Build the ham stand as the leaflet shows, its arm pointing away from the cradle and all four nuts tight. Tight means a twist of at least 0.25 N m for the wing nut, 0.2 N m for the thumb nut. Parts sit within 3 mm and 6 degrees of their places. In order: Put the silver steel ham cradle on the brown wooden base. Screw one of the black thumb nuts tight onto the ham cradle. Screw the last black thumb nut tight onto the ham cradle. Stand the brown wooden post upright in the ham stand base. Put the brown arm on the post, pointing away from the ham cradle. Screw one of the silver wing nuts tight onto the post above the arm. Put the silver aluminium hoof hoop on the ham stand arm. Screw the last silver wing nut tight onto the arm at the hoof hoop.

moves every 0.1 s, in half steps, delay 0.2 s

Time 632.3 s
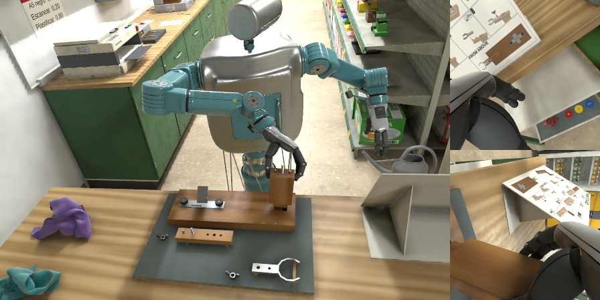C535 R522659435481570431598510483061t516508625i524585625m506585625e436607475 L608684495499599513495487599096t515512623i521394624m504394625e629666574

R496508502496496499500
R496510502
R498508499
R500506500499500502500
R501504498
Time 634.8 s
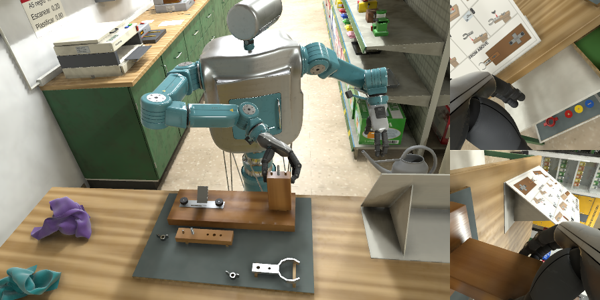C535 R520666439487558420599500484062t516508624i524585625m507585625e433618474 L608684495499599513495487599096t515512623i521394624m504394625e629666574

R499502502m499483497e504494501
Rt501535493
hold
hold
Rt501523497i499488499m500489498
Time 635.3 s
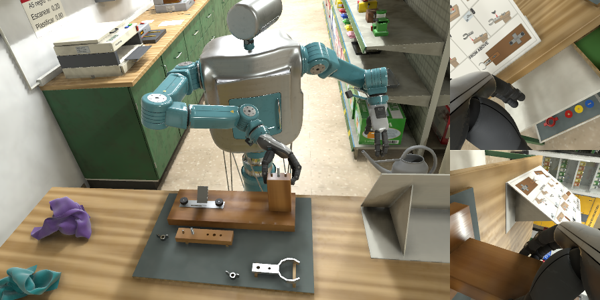C535 R520668439487558420599500484061t515508624i524585625m506585625e433618474 L608684495499599513495487599096t515512623i521394624m504394625e629665574

Rt500505500i500497500m500497500
Rt500499500i500501500m500501500
Rt500499500i500501500m500501500
Rt500499500i500502500m500502500
Rt500498500i500502500m500502500
Rt500493500i500506500m500506500
Rt500489500i500511500m500512500
Rt500490500i500511500m500511500
Ri500506500m500506500
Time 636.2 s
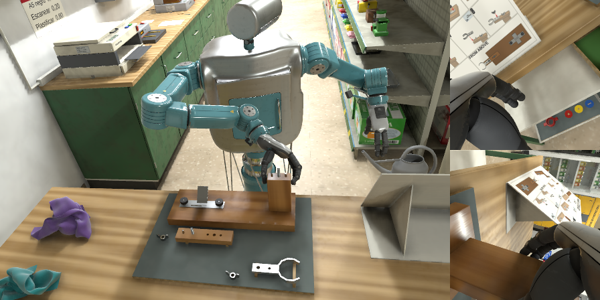C535 R520668439487558420599501484071t515504624i524590625m506590625e433618474 L608684495499599513495487599096t515512623i521394624m504394625e629665574

hold
hold
R502494501
R502470507
R502442514t500504500i499496500m500497500
R503416522t500510500i499491500m500491500
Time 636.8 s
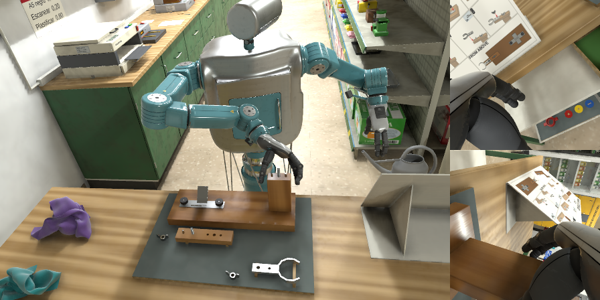C535 R520667439487558420599501484091t515494624i524600625m506600626e433618474 L608684495499599513495487599096t515512623i521394624m504394625e629665574

R504396528t500512500i500488500m500489500e499428514
R504382531t500511500i500489500m500489500e500416520
R506374532500504500500t500504500i501500500m500497500e505414526
R506370532503516500500t500510500i500496500m500495499e523408532
R498382523508532499500t500502500m500497500
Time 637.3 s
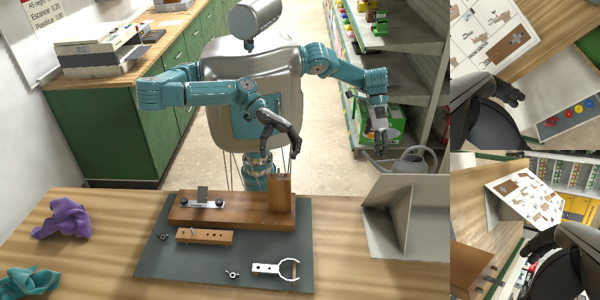C535 R521645445487558420599501484067t516505625i524588626m506589626e432602477 L608684495499599513495487599096t515512623i521394624m504394625e629665574

R466424499511546496500t500503500i500496500m500495500
R433480472513556492500t500501500i500496500m500496500
R418534449513560492500t500512499i500495500m500495499
R418570439512562491500t500499500i500499500m500499500
R418584436510560490500t500499500i500499500e490538483
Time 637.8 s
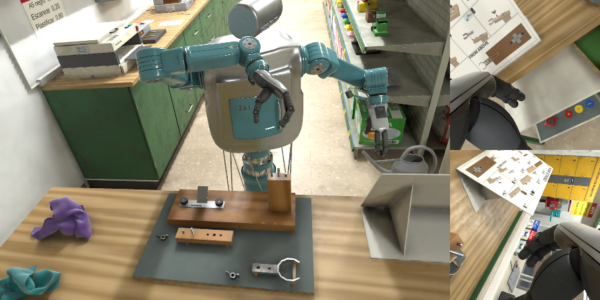C535 R513622448465564432589500455057t516511625i524584626m506583625e436586483 L609684496499599513495487599096t515512623i521394624m504394625e629665574

R417586438510560490500
R415586436508560489500
R415586436507560488500
R415586436505558486500
R417586438504558485500e490552487
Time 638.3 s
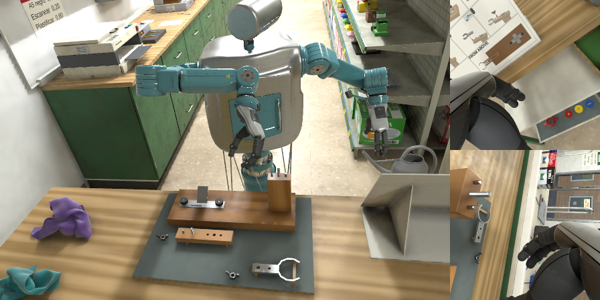C535 R490643433443575466551500414053t515513625i524581626m506581625e433597479 L608684495499599513495487599096t515512623i521394624m504394625e629666574

R419592442501560486500e497554488
R430598450500556487500e501560488
R449602464498548489500e512564487
R471596478497536490500e518560489
R490580490e515546494
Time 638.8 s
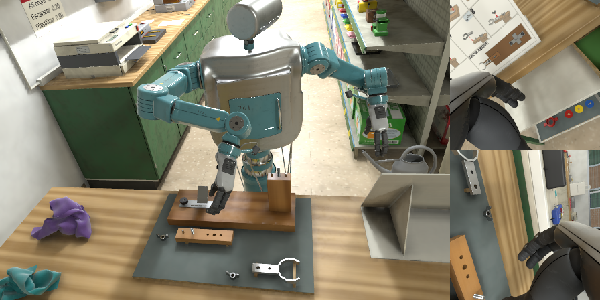C535 R469667419444583501499500400053t515513625i524581626m506581625e432612475 L608684495499599513495487599096t515512623i521394624m504394625e629665574

R498558496498504499500
R500530500
hold
hold
R500514500
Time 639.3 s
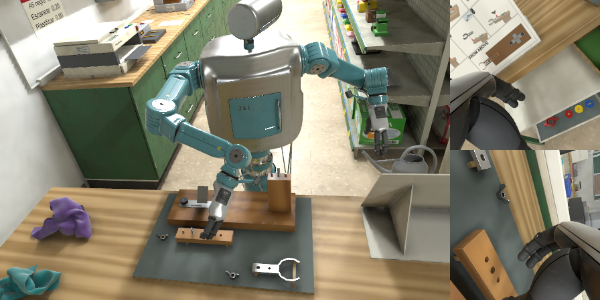C535 R465685416448585509482500402053t515513625i524581626m506581625e435623473 L608684495499599513495487599096t515512623i521394624m504394625e629665574

R501530498
R503540500
R502540501
R502534501500498500500
R500524500
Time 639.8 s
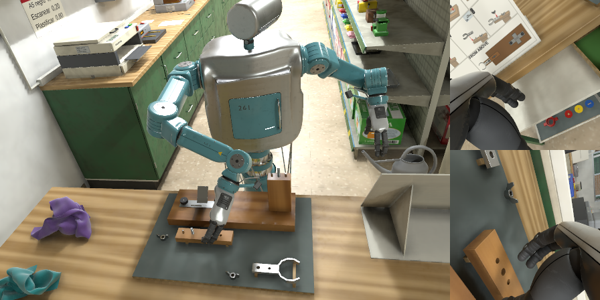C535 R466691416448585509482500402053t515513625i524581626m506581625e436626473 L608684495499599513495487599096t515512623i521394624m504394625e629665574

R500514500
hold
Rt500499500
Rt500502500i500497500m500497500
Rt500508500i500492500m500492500
Rt500512500i500488500m500488500
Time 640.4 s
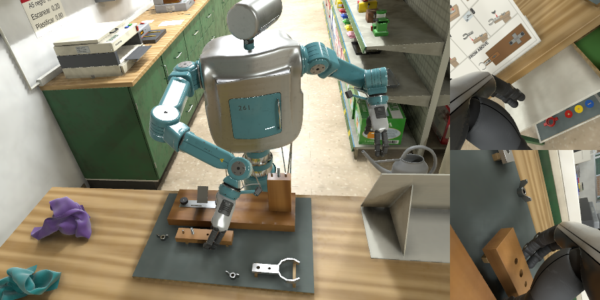C535 R466696416448585509483500401053t515513625i524581626m506581625e436629473 L608684495499599513495487599096t515512623i521394624m504394625e629665574

Rt500511500i500487500m500488500
Rt500509500i500497500m500495500
Rt501506499i499497499m500498499
Rt502519495i499492497m500493497
Rt503530490i498485496m499487495
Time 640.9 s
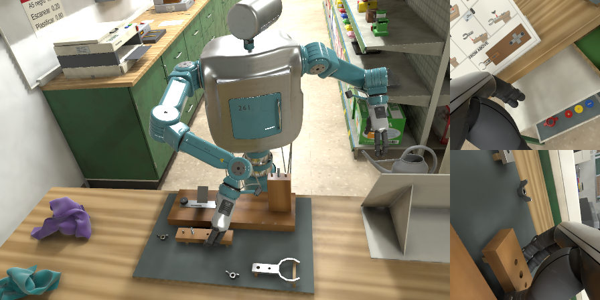C535 R466696416448585509483500401036t515520625i524572626m506572626e436629473 L608684495499599513495487599096t515512623i521394624m504394625e629665574

Rt503532489i498483495m499485494
Rt503533489i498481495m499483494
Rt503532489
hold
hold
R500474500
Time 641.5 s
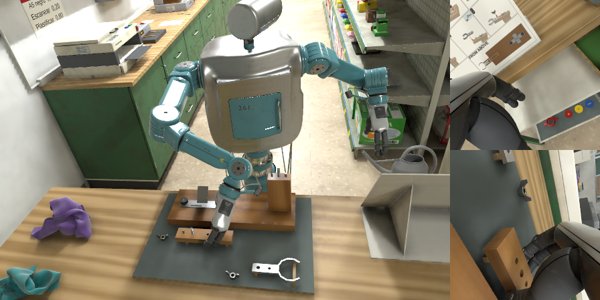C535 R466696416448585508483500401033t515522625i524571625m506571625e436629473 L608684495499599513495487599096t515512623i521394624m504394625e629665574

R500446500
R503424502500492500500e483450502
R508418506500482500500
R512426507500464500500
R517442510500448500500
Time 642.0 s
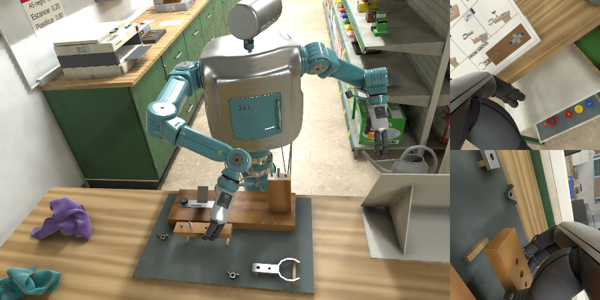C535 R466687416448585507486500401033t515522625i524571625m506571625e434624473 L608684495499599513495487599096t515512623i521394624m504394625e629665574

R523452512500438500500
R526454515502436501500e446470522
R530458517503436500500e449470524
R532462517501436498500e455478524
R535466516500436500500e458484523
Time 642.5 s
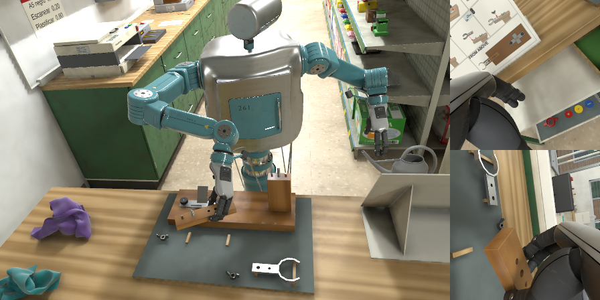C535 R471671418450585483531499405033t515522625i524571625m506571625e421614478 L608684495499599513495487599096t515512623i521394624m504394625e629665574

R537470518500438500500e464488521
R538470519501438498500
R538472519501436498500
R538474519500436500500
R538474516502436501500
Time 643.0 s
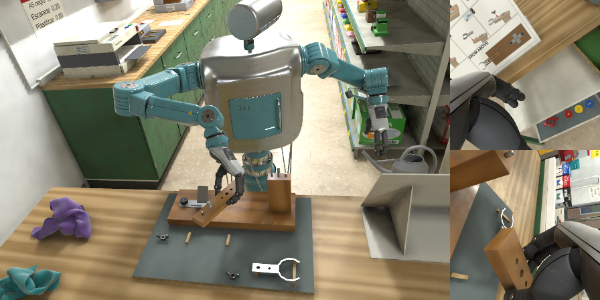C535 R481662422468585458579500438033t515522625i524571625m506571625e411609484 L608684495499599513495487599096t515512623i521394624m504394625e629666574

R539472514502436501500
R538472513501436498500
R538474513500436500500
R538474513500436500500
R539474514500436500500
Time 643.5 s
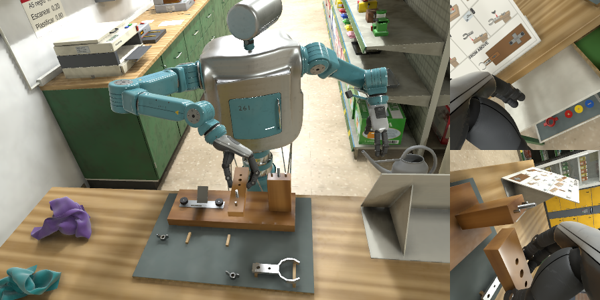C535 R493655426496585448600500493033t515522625i524571625m506571625e408609486 L608684495499599513495487599096t515512623i521394624m504394625e629665574

R539472514500436500500
R539472514500436500500e552516471
R540474513500436500500e562510471
R542474511500436500500e574508471
R542476511500436500500e590500470
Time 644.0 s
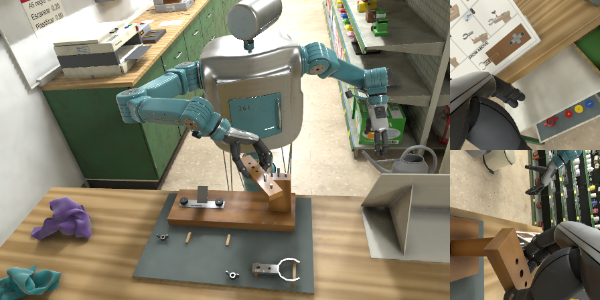C535 R504648430525585455587500549033t515522625i524571625m506571625e416615480 L608684495499599513495487599096t515512623i521394624m504394625e629665574

R542476511500436500500e600492477
R544482511497438500500e614488481
R541492508497444500500e617488491
R535504506499450502500
R527516508499460502500
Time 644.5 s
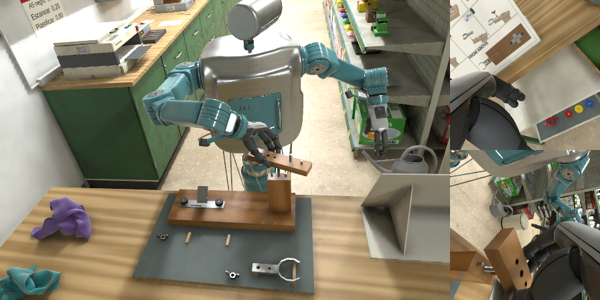C535 R516641434547585477546499589033t515522625i524571625m506571625e441614473 L608684495499599513495487599096t515512623i521394624m504394625e629665574

R516534505499478502500
R504542501499492502500
R498528499
hold
hold
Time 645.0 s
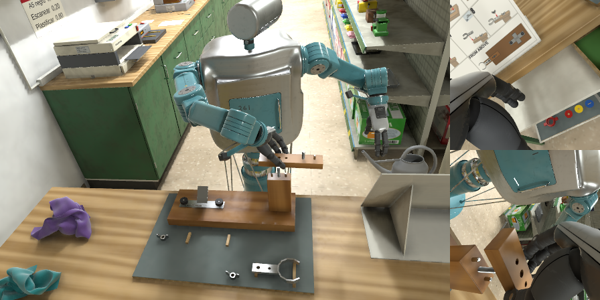C535 R522647436552585491517500599033t515522625i524571625m506571625e461616474 L608684495499599513495487599096t515512623i521394624m504394625e629665574

hold
R498500499500500497500
R497504500
R497506500501498496500
R499506502499498494500
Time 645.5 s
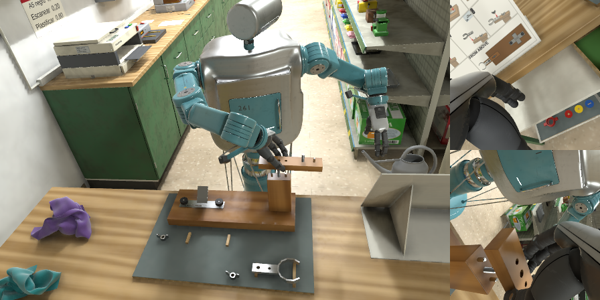C535 R522648436552585491517500598033t515522625i524571625m506571625e460616473 L608684495499599513495487599096t515512623i521394624m504394625e629665574

R500506500
R498506499
R500506500
hold
R500504500
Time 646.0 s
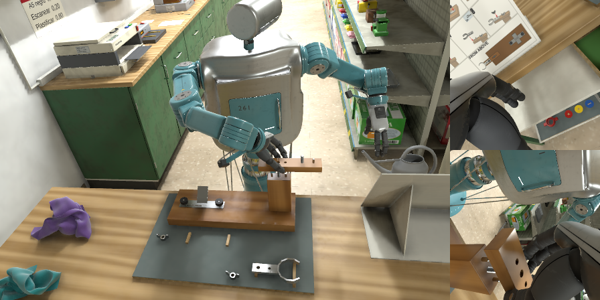C535 R521650436555583491516500599033t515522625i524571625m506571625e458618473 L608684495499599513495487599096t515512623i521394624m504394625e629665574

R500506500
R500508500
R500510500
R500510500
R500512500
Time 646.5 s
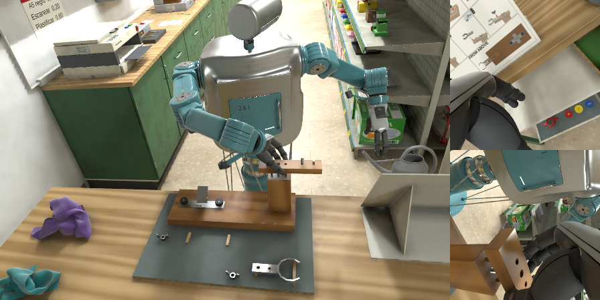C535 R522652436554583491516500599033t515522625i524571625m506571625e457619473 L608684495499599513495487599096t515512623i521394624m504394625e629665574

R500512500
R500510500
R499510502
R499510502
R498510499
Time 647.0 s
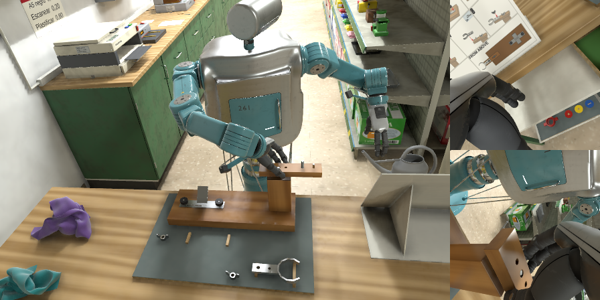C535 R522655436555583491516500599033t515522625i524571625m506571625e457621473 L608684495499599513495487599096t515512623i521394624m504394625e629665574

R498512499
R500512500
R500510500
R500508500
R500506500
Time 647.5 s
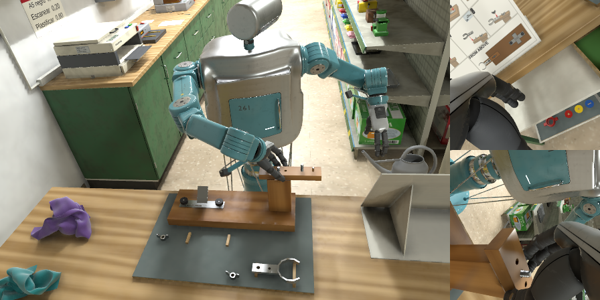C535 R521658436554583491516500599033t515522625i524571625m506571625e456623472 L608684495499599513495487599096t515512623i521394624m504394625e629665574

R500504500
hold
R500500500
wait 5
Rt502531490i497483496m500485495
Rt501516497i499492499m500493498
Rt500499500i501500500m499500500
Ri501501500m500501500
Rt500499500i500502500m500502500
Rt500499500i500502500m500502500
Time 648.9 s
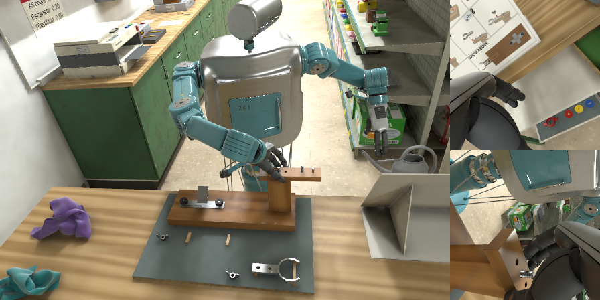C535 R521659436555583491516500599035t515521625i524571626m506571625e456623472 L608684495499599513495487599096t515512623i521394624m504394625e629665574

Rt500497500i500503500m500503500
Rt500491499i500508499m500508499
Rt500493500i499506500m500506500
Rt500496500
hold
R500484500t501501500m501500500
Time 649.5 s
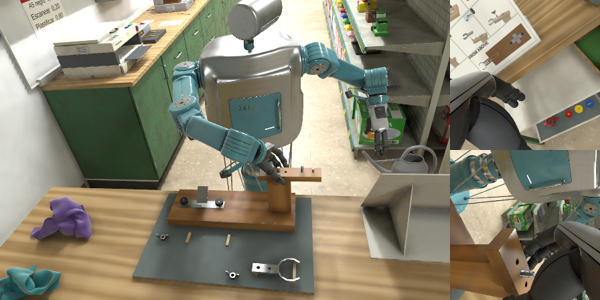C535 R521659436555583491516500599051t515513624i524579625m506579625e456623472 L608684495499599513495487599096t515512623i521394624m504394625e629665574

R500458500
R496440495502510501500
R488436486502524504500
R479450474502540507500
R472474464503554510500
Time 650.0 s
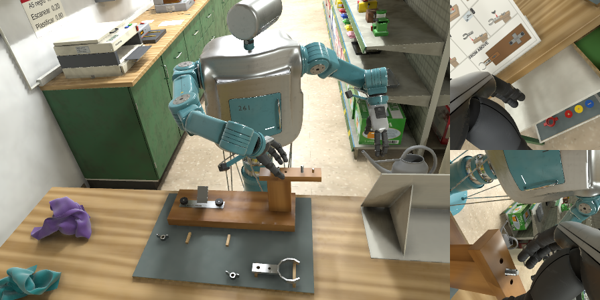C535 R521651436554584490519499598052t515513625i524580626m507580625e456620473 L608684495499599513495487599096t515512623i521394624m504394625e629665574

R468496459504562511500e436492499
R468510459507564510500e438494503
R470516460508564509500e448498503
R471520458510562507500e456500505
R471522458510562507500e464498505
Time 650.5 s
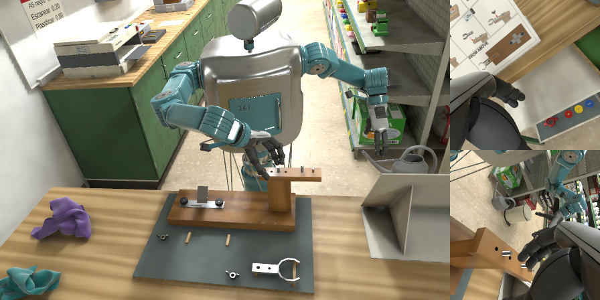C535 R513646426536589471562500578052t515513625i524580626m507580625e442616473 L608684495499599513495487599096t515512623i521394624m504394625e629665574

R470524457511564506500e469496504
R470522457512564504500e476492505
R470522457512564504500
R472522457512562501500
R471522456513564500500
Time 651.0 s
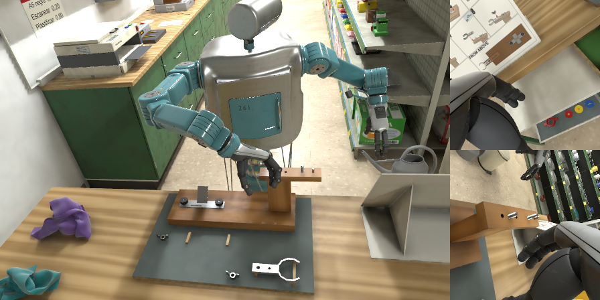C535 R505652414511593466595499531052t515513625i524580626m507580625e433615474 L608684495499599513495487599096t515512623i521394624m504394625e629665574

R468522456513564500500
R468520456511564498500
R469522454511564496500e507486500
R469522454511562496500
R466522455510562493500
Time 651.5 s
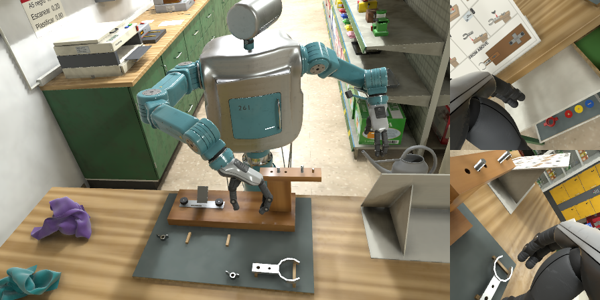C535 R496658403494597477596500473052t515513625i524580626m507580625e432614475 L608684495499599513495487599096t515512623i521394624m504394625e629665574

R468524456509564492500
R468528456509564492500
R470530460507564490500
R472536464506564489500
R475542466506564489500e535512496
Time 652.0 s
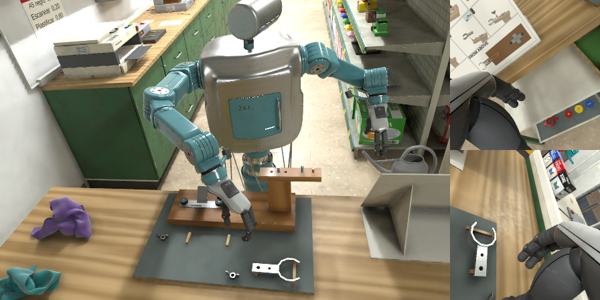C535 R487664392491599492565500424052t515513625i524580626m507580625e437613474 L608684495499599513495487599096t515512623i521394624m504394625e629665574

R479552472503560490500e536516495
R486558479500552490500
R490562490500536493500
R495562496
R498544499500504500500
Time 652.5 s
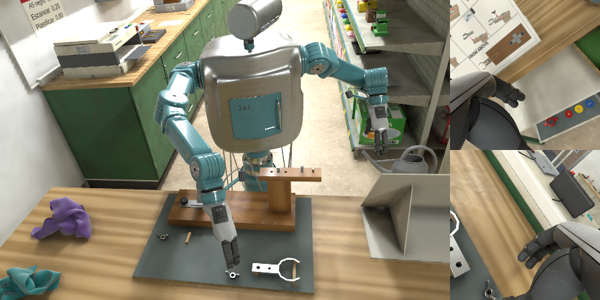C535 R481677384498600499516500401052t515513625i524580626m507580625e445618472 L608684495499599513495487599096t515512623i521394624m504394625e629665574

R503520500
hold
hold
hold
hold
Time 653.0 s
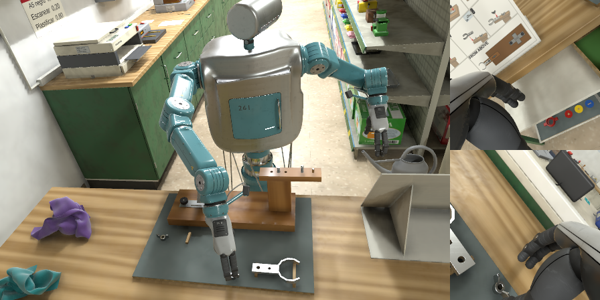C535 R481686384500600500509500400052t515513625i524580626m507580625e447623472 L608684495499599513495487599096t515512623i521394624m504394625e629665574

Rt500497500i499505500m499494498
Rt500489501i497513501m498481487
Rt500481500i495519500m499469470
Rt500479498i494517498m500471457
Rt500485498i494513497m502483464
hold
Rm500499492
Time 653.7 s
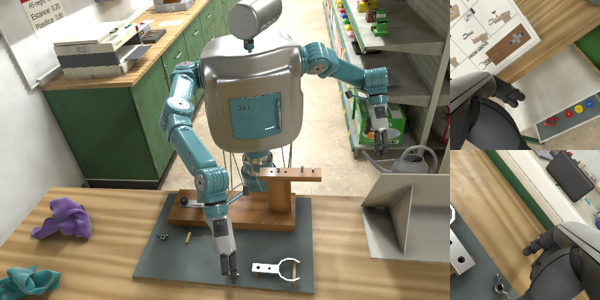C535 R481686384499600500509500400063t515496625i519599626m505549596e447623472 L608684495499599513495487599096t515512623i521394624m504394625e629665574

hold
hold
hold
R500508500t500507501i500497501
R500516500t500513501i500491502
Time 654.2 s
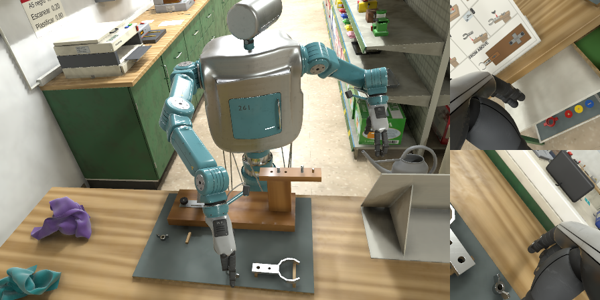C535 R481686384499600500509500400071t515488623i515606623m506543575e447623472 L608684495499599513495487599096t515512623i521394624m504394625e629665574

R500520500t500516501i500486502
R500520500t500513501i500485501
R499520502t500513500i500489500
R500518500t500514500i500490500
R500518500t500513500i500489500
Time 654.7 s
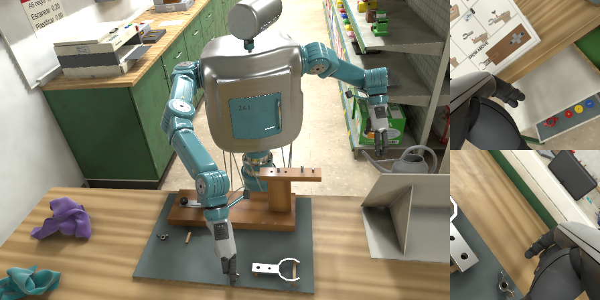C535 R481689384499600500509500400049t515504624i515592626m506543575e448626472 L608684495499599513495487599096t515512623i521394624m504394625e629665574

R502520501t500511500i500489500
R500520500t500509500i500489500
R500518500t500501500i500494500
R500518500t500502499i500494499m500500499
R500518500t500500499i500497500m500501500
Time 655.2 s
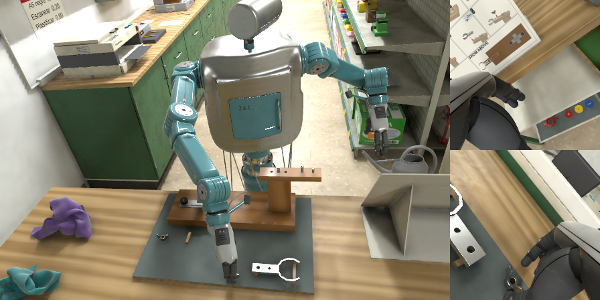C535 R481694384500600500509500400023t515521625i515576626m506543575e449629472 L608684495499599513495487599096t515512623i521394624m504394625e629665574

R500510500t500504500i500495500m500501500
R500504500m500500501
hold
Rt500503499i500494499m500500499
Rt500501500i500497500m500500499
